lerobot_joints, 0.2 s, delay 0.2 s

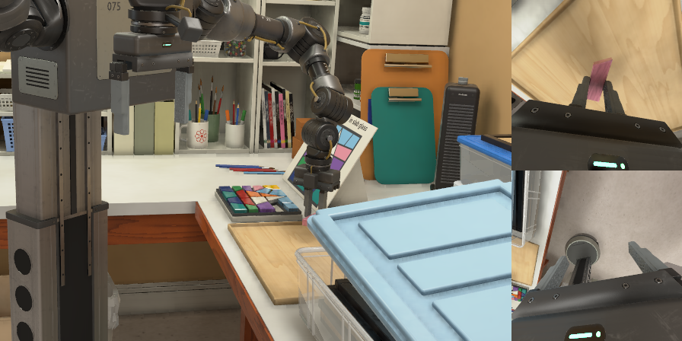R joints 134 39 -128 102 -76 30 146, 512 -348 468, 0 0 -100, 0 -100 0, 110. L joints 46 78 -89 112 -52 -23 30, 288 493 81, 0 0 -100, 100 7 0, 27. Torso joints 878. Base. Camera 1233 -1107 673, -56 79 -25, 81 59 5
{"right_j1.pos": 133.6, "right_j2.pos": 39.2, "right_j3.pos": -128.1, "right_j4.pos": 102.0, "right_j5.pos": -75.7, "right_j6.pos": 30.1, "right_j7.pos": 145.5, "right_grip.pos": 100, "left_j1.pos": 45.7, "left_j2.pos": 78.2, "left_j3.pos": -88.8, "left_j4.pos": 112.4, "left_j5.pos": -52.3, "left_j6.pos": -22.8, "left_j7.pos": 30.4, "left_grip.pos": 24, "t1.pos": 878.3, "forward.pos": 0.0, "left.pos": 0.0, "turn_left.pos": 0.0}

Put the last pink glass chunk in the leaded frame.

{"right_j1.pos": 133.5, "right_j2.pos": 39.2, "right_j3.pos": -128.1, "right_j4.pos": 102.0, "right_j5.pos": -75.7, "right_j6.pos": 30.1, "right_j7.pos": 145.4, "right_grip.pos": 100, "left_j1.pos": 31.9, "left_j2.pos": 93.1, "left_j3.pos": -95.6, "left_j4.pos": 113.3, "left_j5.pos": -27.8, "left_j6.pos": -18.2, "left_j7.pos": 42.7, "left_grip.pos": 0, "t1.pos": 878.3, "forward.pos": -0.1, "left.pos": 0.2, "turn_left.pos": 0.0}
